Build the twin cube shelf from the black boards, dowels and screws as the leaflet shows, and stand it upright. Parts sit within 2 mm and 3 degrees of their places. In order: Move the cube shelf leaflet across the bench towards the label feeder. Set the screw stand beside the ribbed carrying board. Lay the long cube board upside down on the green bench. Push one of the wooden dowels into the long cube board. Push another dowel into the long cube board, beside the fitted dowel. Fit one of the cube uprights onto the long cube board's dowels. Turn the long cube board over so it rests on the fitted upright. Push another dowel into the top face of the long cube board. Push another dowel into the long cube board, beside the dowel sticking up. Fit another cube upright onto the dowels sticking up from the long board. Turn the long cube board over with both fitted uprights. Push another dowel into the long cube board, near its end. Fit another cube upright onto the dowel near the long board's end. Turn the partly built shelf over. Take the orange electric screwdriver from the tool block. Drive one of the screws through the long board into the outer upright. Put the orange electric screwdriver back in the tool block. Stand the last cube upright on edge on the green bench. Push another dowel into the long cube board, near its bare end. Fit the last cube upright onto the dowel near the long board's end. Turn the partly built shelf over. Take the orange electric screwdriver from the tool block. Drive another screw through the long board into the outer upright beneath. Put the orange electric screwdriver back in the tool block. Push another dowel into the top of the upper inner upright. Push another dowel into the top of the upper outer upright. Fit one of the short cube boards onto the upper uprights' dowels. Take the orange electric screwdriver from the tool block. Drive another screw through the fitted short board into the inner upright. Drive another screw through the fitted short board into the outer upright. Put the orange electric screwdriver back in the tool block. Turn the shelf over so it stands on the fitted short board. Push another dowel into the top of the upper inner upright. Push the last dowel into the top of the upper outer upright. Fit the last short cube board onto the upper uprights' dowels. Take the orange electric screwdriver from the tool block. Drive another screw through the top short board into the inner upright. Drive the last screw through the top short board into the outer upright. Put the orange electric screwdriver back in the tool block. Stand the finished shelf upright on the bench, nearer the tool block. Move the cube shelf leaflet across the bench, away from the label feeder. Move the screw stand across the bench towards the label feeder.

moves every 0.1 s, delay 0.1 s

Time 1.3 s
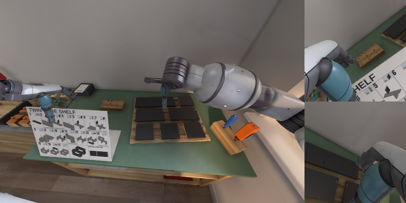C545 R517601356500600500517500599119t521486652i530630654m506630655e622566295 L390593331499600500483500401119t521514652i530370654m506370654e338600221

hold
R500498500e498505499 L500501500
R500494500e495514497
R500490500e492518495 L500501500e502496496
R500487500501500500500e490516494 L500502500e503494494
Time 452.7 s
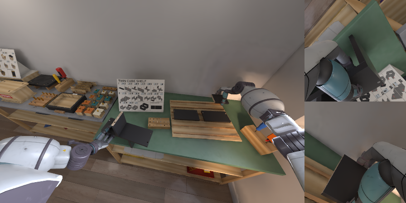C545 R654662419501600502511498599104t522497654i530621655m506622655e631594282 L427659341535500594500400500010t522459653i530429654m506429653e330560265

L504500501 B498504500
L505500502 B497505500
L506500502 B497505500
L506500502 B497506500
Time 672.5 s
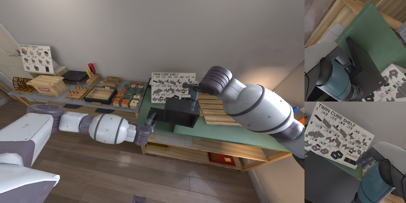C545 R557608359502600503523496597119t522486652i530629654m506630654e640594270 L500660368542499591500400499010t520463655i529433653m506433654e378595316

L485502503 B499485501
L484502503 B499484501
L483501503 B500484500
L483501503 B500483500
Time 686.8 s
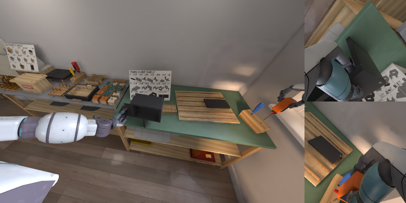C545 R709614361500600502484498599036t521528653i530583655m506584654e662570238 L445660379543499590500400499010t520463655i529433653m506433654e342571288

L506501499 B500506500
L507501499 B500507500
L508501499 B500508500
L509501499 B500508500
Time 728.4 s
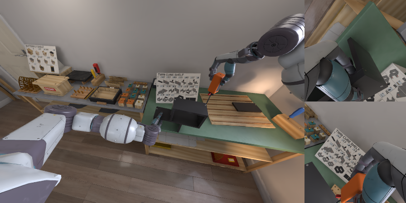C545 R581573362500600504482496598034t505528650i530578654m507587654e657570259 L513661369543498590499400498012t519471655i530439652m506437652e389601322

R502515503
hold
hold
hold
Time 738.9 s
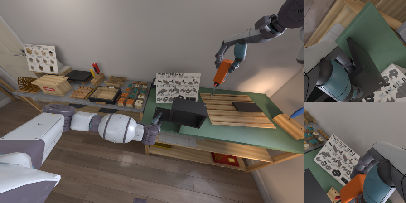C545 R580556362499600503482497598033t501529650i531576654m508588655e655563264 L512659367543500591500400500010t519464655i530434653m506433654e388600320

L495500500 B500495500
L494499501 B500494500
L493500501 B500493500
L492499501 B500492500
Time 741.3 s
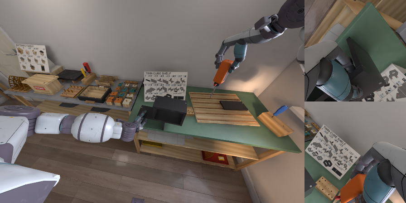C545 R580556362499600503482497598033t501529650i531576654m508588655e654563264 L481659372543500591500400500010t520464655i530434653m506433654e362587306

L482500503 B500481500
L482500503 B500482500
L483499502 B500482500
L482500502 B500482500
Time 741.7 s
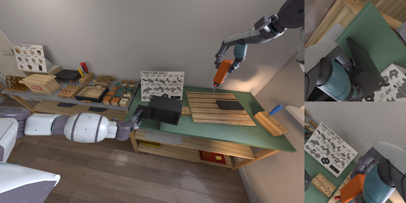C545 R580556362499600503482497598033t501529650i531576654m508588655e654563264 L474659374543500590500400500010t520464655i530434653m506433654e357584302

L482500503e491490493 B500482500
L483500503 B500483500
L483499503 B500483500
L483500502 B500483500
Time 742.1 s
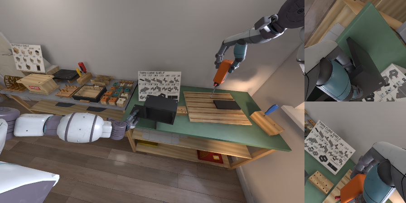C545 R580556362499600503482497598033t501529650i531576654m508588655e654563264 L467660375543500590500400500010t520464655i530434653m506434654e353580299

L483500502 B500483500
L485499502 B500484499
L485499502 B501485499
L486499502 B501485500
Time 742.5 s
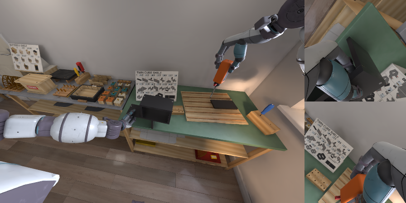C545 R580556362499600503482497598033t501529650i531576654m508588655e654563264 L460660376543500591500400500010t520464655i530434653m506433654e349577295

L486501502500499500500 B500485500
L486500503 B500486500
L488499502 B500487500
L489499501 B500488500
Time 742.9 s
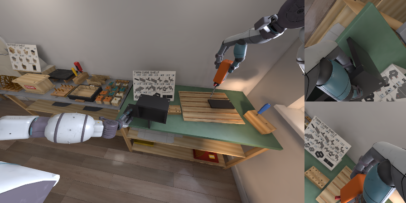C545 R580556362499600503482497598033t501529650i531576654m508588655e655563264 L453659377542500591500400500010t520464655i530434653m506434654e346575291

L489500501 B500489500
R499499500 L490500501 B500490500
L490500502 B500490500
L491500502 B500491500
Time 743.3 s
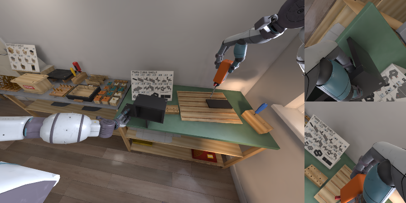C545 R580556362499600503482497598033t501529650i531576654m508588655e654563264 L449660378542500591500400500010t520464655i530434653m506434654e344573289

L493499501 B500492500
Rt514539489i499481492m499482493 L494499501 B500493500
L494500501 B500494500
L495500501 B500495500
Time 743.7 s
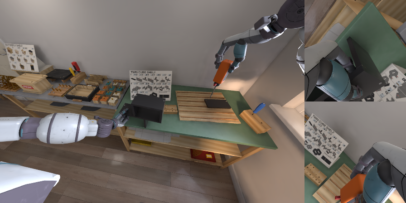C545 R580556362499600503482497598033t501529650i531576654m508588655e654563264 L446659378542500591500400500010t520464655i530434653m506434654e342572287

L496500500 B500496500
L497499500 B500497500
hold
L499500500 B500499500
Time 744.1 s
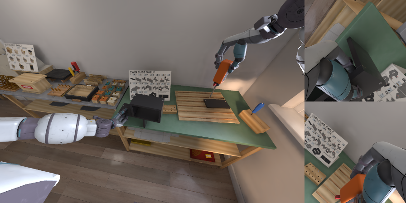C545 R580556362499600503482497598033t502529650i531577654m508588655e654563264 L444659378542500591500400500010t520464655i530434653m506434654e342571286

L499500500
hold
hold
R505501499
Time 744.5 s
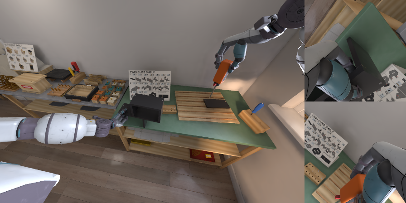C545 R580556362499600503482497598033t502529650i531577654m508588655e654563264 L444660378542500591500400500010t520464655i530434653m506434654e342571286

R512504499500501500500
R524509500500502500500
R534513500500503500500
R542518499500504500500t511540488
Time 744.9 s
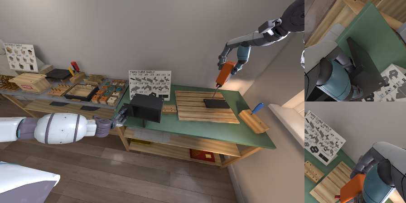C545 R587559362499600503484497599033t502528650i531577654m508588655e656563260 L444660378542500591500400500010t520464655i530434653m506434654e342571286

R547519499501505500500
R550520499501505500500
R550520499501505500500
R549521499500505500500
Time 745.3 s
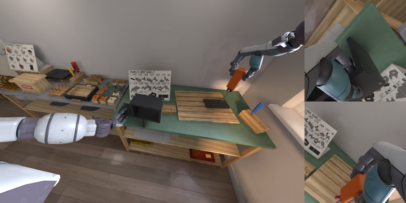C545 R606567362499600504490496599033t501529650i531576653m508588655e661564247 L444659379542500591500400500010t520464655i530434653m506434654e342571286

R549521500500505499500
R549521500501504499500e508493470
R549520499501504499500e507492472 L500500500
R550520499501505500500e505493475
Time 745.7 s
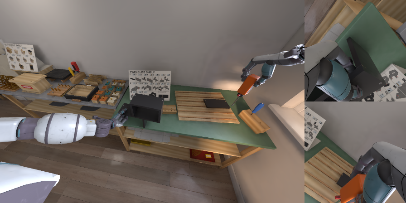C545 R629577361500600504497496600033t501529650i531576653m508588655e665562231 L444660378542500591500400500010t520464655i530434653m506434654e342571286

R550519499501505500500
R550520500501505500500
R549521500500505499500
R549521500500505499500
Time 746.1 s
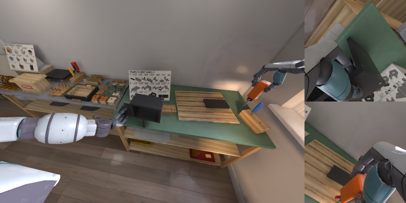C545 R647585362499600505504495600033t501529650i531576653m508588655e666561225 L444660379542500591500400500010t520464655i530434653m506434654e342571286

R548520499501505499500
R549521499501505500500
R549520499501505499500
R549520499500505499500
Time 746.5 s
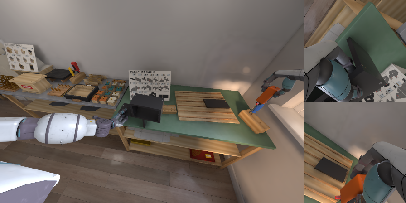C545 R667594362499600506510494599033t501529650i531576653m508588655e667561221 L444660379542500591500400500010t520464655i530434653m506434654e342571286

R549520500500504499500
R549520500501504500500
R549520500501505499500e499503504
R547521499501505499500e499504506
